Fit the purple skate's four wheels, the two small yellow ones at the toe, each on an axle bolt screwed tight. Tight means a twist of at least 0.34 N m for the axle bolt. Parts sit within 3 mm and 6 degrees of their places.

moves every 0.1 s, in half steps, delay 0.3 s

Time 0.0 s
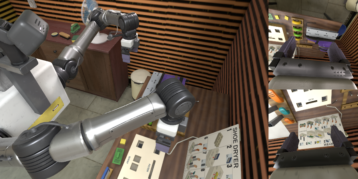C545 R521623319500600500539500592094e444591295 L491628438500600500539500592094e445604502

hold
R500498500 L500498500
R500492500e500492500 L500490500e500490500
R500482500e500480500 L500482500e500480500
R500472500e500470500 L500472500e500472500
R500464500e500464500 L500464500e500466500
R500456500e501460502 L500456500e500456500
R502448500e501456504 L500448500e499450498
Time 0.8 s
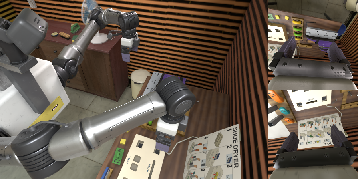C545 R521621319500600500539500592094e444589295 L491626438500600500539500592094e445601502

R502448500e501454504 L500448500e499448498
R500450500e500454502 L500450500e498452500
R498458500e500456500 L500458500e500458500
R500460500e500458500 L500460500e500460500
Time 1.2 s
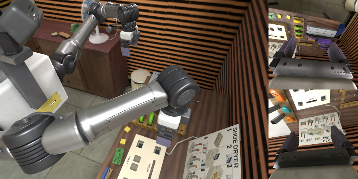C545 R521612319500600500539500592094e444581296 L491616438500600500539500592094e445593501

R500458500e500458500 L500460500e500458500
R500458500e500458498 L500458500e500458500
R500458500e500458500 L500458500e500458500
R500460500e500458500 L500458500e500460500
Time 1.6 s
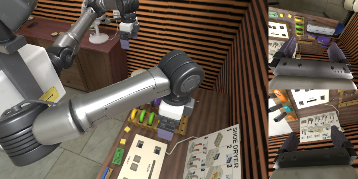C545 R521602319500600500539500592094e444572296 L491607438500600500539500592094e445583501

R500460500e500458500 L500460500e500460500
R500458500e500458500 L500458500e500458500
R500456500e500458500 L500458500e500458500
R500460500e500458498 L500460500e500460500
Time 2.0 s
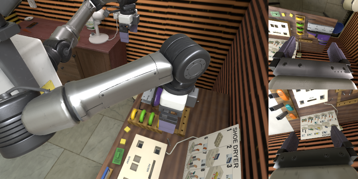C545 R521593319500600500539500592094e444563296 L491598438500600500539500592094e445574501

R500460500e500458500 L500460500e500458500
R500460500e500458500 L500458500e500458500
R500456500e500458500 L500456500e500458500
R500458500e500458500 L500458500e500458500
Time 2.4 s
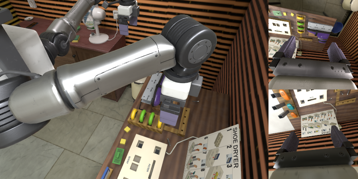C545 R521584319500600500539500592094e444554296 L491589438500600500539500592094e445565501

R500458500e500458500 L500458500e500458500
R500460500e500458500 L500460500e500460500
R500458500e500460500 L500458500e500458500
R500460500e500460498 L500462500e500460500
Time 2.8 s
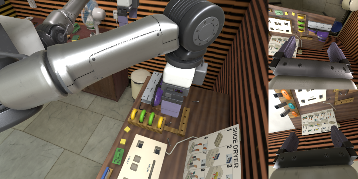C545 R521575319500600500539500592094e444545296 L491580438500600500539500592094e445556501

R500458500e500458500 L500458500e500458500
R500460500e500458500 L500460500e502460500
R500460500e500458500 L500460500e502460500
R500464500e501460496 L500464500e502464500
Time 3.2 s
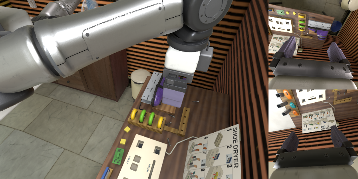C545 R521567319500600500539500592094e444537296 L491572438500600500539500592094e445548501

R500472500e499464494 L500472500e501470502
R500482500e501476496 L500482500e501480502
R500492500e500490498 L500492500
hold
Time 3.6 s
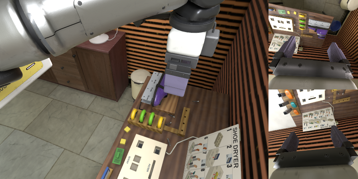C545 R521558319500600500539500592094e444528296 L491563438500600500539500592094e445539501

hold
L500498500
B500506494
B500520483
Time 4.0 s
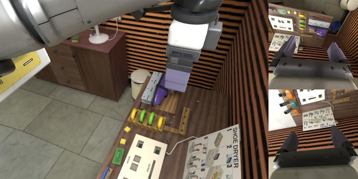C545 R521556319500600500539500592094e444525295 L491561438500600500539500592094e445537502

B499536470
B498549459
B497556452
B495557450
B493552454
